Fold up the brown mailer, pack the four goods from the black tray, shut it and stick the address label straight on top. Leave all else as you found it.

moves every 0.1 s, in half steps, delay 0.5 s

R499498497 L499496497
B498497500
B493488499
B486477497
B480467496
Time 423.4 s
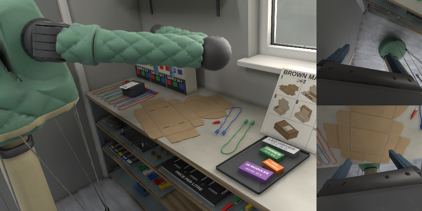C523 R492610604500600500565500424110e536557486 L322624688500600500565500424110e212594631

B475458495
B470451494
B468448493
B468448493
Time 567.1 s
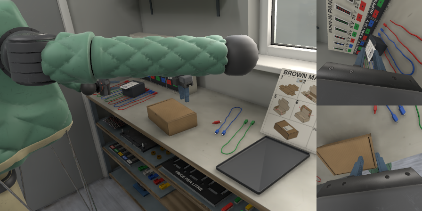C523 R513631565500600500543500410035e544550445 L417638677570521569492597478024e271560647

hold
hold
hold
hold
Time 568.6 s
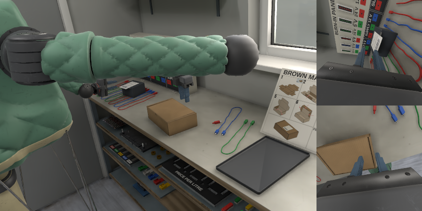C523 R513631564500600500543500410035e544550444 L413640684572514568490599490024e270558646

L526500522
L516496512
hold
hold
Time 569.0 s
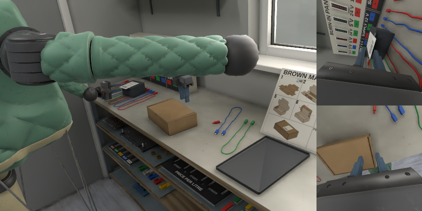C523 R513631565500600500543500410035e544550444 L419649689573513567490599491024e277568648

L497498498500498500496
hold
L499496497500500500496
hold
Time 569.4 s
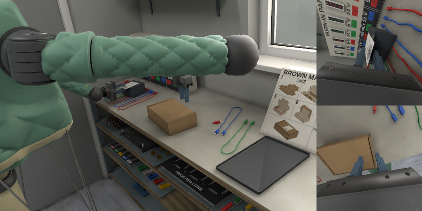C523 R513631564500600500543500410035e544550444 L424650693573513568490599491024e280570648

L499496497500500500496
hold
L499496497502500501497
hold
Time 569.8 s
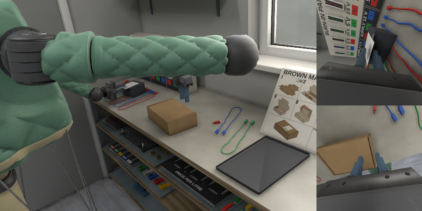C523 R513631564500600500543500410035e544550444 L424650693572513568490599490016e280570648

L501496498500500500497
hold
L499498497500500500497
L499498497
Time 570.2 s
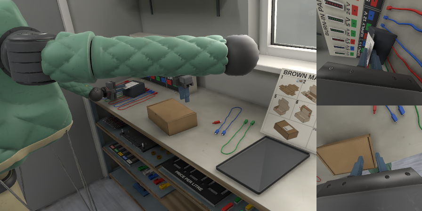C523 R513631564500600500543500410035e544550444 L424650693572514568490599490008e280570648

hold
hold
L499474497
L499446495
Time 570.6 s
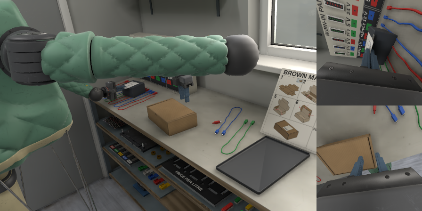C523 R513631564500600500543500410035e544550444 L424649693572513568490599491000e280570648

L491430488
L484428477
L482436448500502500500
L491454416500504500500e488478500
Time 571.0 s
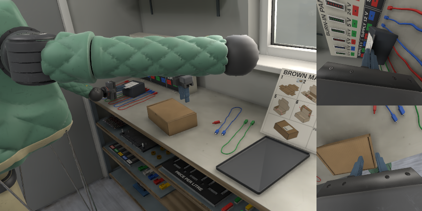C523 R513631564500600500543500410035e544550444 L424649693572513568491599491000e280570648

L521476401500506500500
L553494401501508498500
L569504397501510498500
L570504395500510500500
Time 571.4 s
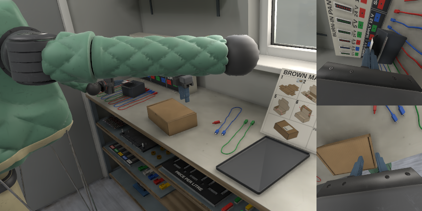C523 R513631564500600500543500410035e544550444 L422636690572514568490599491000e273561647

L569500394500508500500e562560508
L565500397500508500500e565558508
L569500394500510500500e570564504
L568502396501510498500e572568500
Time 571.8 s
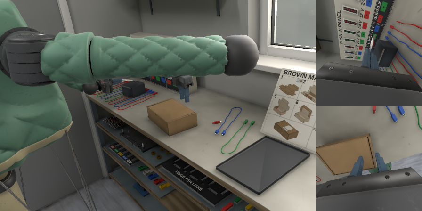C523 R513631564500600500543500410035e544550444 L428632669575514564490599491000e278566648

L568502396501510498500e574568497
L568502396500510500500e578568492
L568502396500508500500e584566491
L565502397502508501500e586564488
